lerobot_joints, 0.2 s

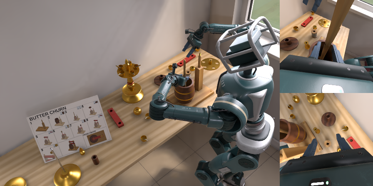R joints 75 79 -68 104 -78 65 -23, 492 -342 1006, 41 41 -81, 71 -70 1, 64. L joints 99 25 -109 103 -35 23 -59, 406 -111 999, -10 -86 -50, -99 12 -1, 36. Torso joints 371. Base. Camera -118 1071 2141, 43 -58 -70, -86 -50 -11
{"right_j1.pos": 74.9, "right_j2.pos": 79.0, "right_j3.pos": -67.5, "right_j4.pos": 103.7, "right_j5.pos": -77.9, "right_j6.pos": 64.8, "right_j7.pos": -23.3, "right_grip.pos": 58, "left_j1.pos": 99.1, "left_j2.pos": 24.9, "left_j3.pos": -108.9, "left_j4.pos": 102.8, "left_j5.pos": -34.5, "left_j6.pos": 23.4, "left_j7.pos": -59.2, "left_grip.pos": 33, "t1.pos": 371.3, "forward.pos": 0.0, "left.pos": 0.0, "turn_left.pos": 0.0}

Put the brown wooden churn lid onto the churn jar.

{"right_j1.pos": 70.8, "right_j2.pos": 73.9, "right_j3.pos": -68.7, "right_j4.pos": 98.5, "right_j5.pos": -77.3, "right_j6.pos": 57.7, "right_j7.pos": -29.0, "right_grip.pos": 58, "left_j1.pos": 100.4, "left_j2.pos": 31.1, "left_j3.pos": -105.8, "left_j4.pos": 102.5, "left_j5.pos": -33.1, "left_j6.pos": 31.2, "left_j7.pos": -60.8, "left_grip.pos": 33, "t1.pos": 371.3, "forward.pos": -0.1, "left.pos": 0.1, "turn_left.pos": 0.0}
